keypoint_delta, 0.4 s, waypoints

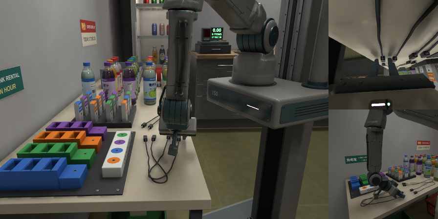R 48 336 771, 8 65 76, -99 0 11, 26. Base. Camera 357, 0 30 95, 100 0 0

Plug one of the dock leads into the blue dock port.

R500504503474500503525500497 B500500500
